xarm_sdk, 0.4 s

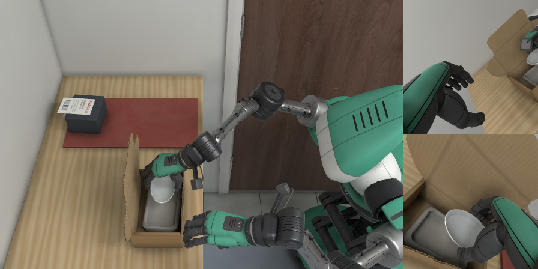R 789 -82 935, 9 -9 -99, 94 -32 12, 62, tips 14 9 124, 22 86 125, 4 87 125, -12 85 122, -27 84 109. L 742 199 1103, 33 -19 -92, -79 48 -38, 60, tips 15 -9 124, 21 -84 126, 4 -85 125, -12 -85 122, -28 -86 109. Base. Camera 896 686 2024, -19 -64 -75, -96 28 0
right.set_servo_cartesian([788.7, -82.1, 934.9, 173.3, 3.1, 70.8])
right.set_gripper_position(552)
right.move_thumb(14.3, 9.2, 124.5)
right.move_index(21.5, 86.2, 125.0)
right.move_middle(4.2, 86.9, 125.1)
right.move_ring(-12.3, 85.0, 121.6)
right.move_little(-27.5, 83.7, 108.9)
left.set_servo_cartesian([741.6, 199.4, 1102.9, -157.5, 0.7, -121.0])
left.set_gripper_position(533)
left.move_thumb(15.1, -9.3, 124.4)
left.move_index(20.9, -84.3, 125.5)
left.move_middle(4.1, -84.5, 125.4)
left.move_ring(-12.4, -85.1, 121.6)
left.move_little(-27.5, -86.4, 109.4)
base.move(0.0, 0.0, 0.0)

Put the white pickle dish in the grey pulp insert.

right.set_servo_cartesian([795.3, -74.3, 889.4, 176.4, 2.9, 71.0])
right.set_gripper_position(418)
right.move_thumb(15.3, 27.2, 122.5)
right.move_index(21.2, 77.7, 124.6)
right.move_middle(4.2, 80.9, 124.5)
right.move_ring(-12.7, 81.8, 121.4)
left.set_servo_cartesian([741.5, 199.3, 1103.1, -157.5, 0.7, -121.1])
left.set_gripper_position(531)
left.move_thumb(15.3, -9.1, 124.4)
left.move_index(20.9, -83.6, 125.6)
left.move_middle(4.1, -84.4, 125.3)
left.move_ring(-12.4, -84.9, 121.6)
base.move(-0.1, 0.0, 0.0)
